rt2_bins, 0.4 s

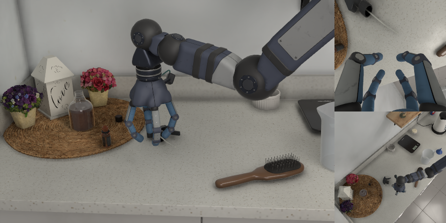R 436 -204 94, 0 0 -100, -34 94 0, 49, tips 0 -34 146, 31 0 147, 0 31 147, -31 0 147. Base. Camera 273 794 609, 11 -90 -41, -99 -11 -4

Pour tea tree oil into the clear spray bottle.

0 128 128 128 128 128 128 179 128 132 128 125 128 127 128 125 127 131 128 127 136 122 128
